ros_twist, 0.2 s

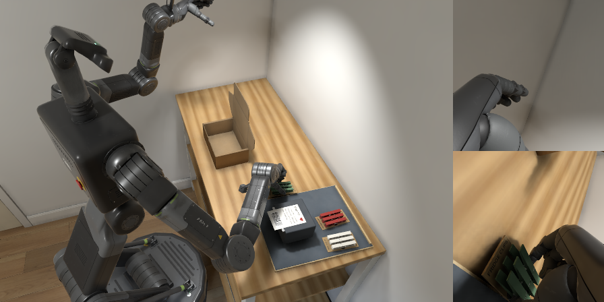R 507 -319 34, 38 -43 -81, 55 81 -17, 28, tips 15 17 124, 15 75 125, 6 44 72, -10 40 64, -22 40 58. L 585 165 550, 79 -45 -43, -60 -73 -34, 96, tips 15 12 123, 21 -106 124, 4 -106 125, -13 -107 122, -28 -104 102. Base. Camera -166 -770 1048, 46 52 -72, 74 -67 -1

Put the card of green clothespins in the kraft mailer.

right_twist: {linear: {x: -0.036, y: 0.108, z: 0.101}, angular: {x: 0.04, y: -0.02, z: 0.05}}
right_gripper: {position: 0.013}
right_thumb: {thumb_x: 0.001, thumb_y: 0.015, thumb_z: -0.003}
right_index: {index_x: 0.005, index_y: -0.015, index_z: -0.008}
right_middle: {middle_x: 0.000, middle_y: 0.000, middle_z: -0.012}
right_ring: {ring_x: 0.000, ring_y: 0.000, ring_z: -0.012}
right_little: {little_x: 0.005, little_y: 0.000, little_z: -0.008}
left_twist: {linear: {x: -0.001, y: -0.002, z: 0.001}, angular: {x: 0.00, y: 0.00, z: 0.00}}
left_gripper: {position: 0.096}
left_thumb: {thumb_x: 0.000, thumb_y: 0.000, thumb_z: 0.000}
left_index: {index_x: 0.000, index_y: 0.000, index_z: 0.000}
left_middle: {middle_x: 0.000, middle_y: 0.000, middle_z: 0.000}
left_ring: {ring_x: 0.000, ring_y: 0.000, ring_z: 0.000}
left_little: {little_x: 0.000, little_y: 0.000, little_z: 0.000}
cmd_vel: {linear: {x: 0.000, y: 0.000}, angular: {z: 0.00}}
